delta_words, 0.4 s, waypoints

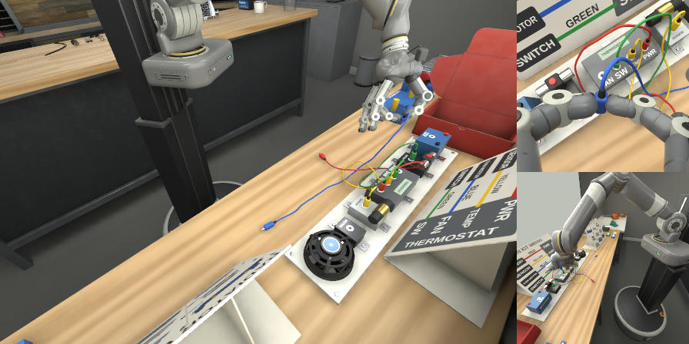R 372 349 582, 11 81 -58, -99 7 -9, 7, tips 0 -18 157, 30 94 176, 0 13 160, -30 94 177. Base. Camera 1356, -4 67 74, 100 5 0

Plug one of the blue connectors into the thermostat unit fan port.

R right 9 down 9 near 42 tipnear 17 ccw 5 close 7t500508496i500500500m500486492r500500500 B500500500
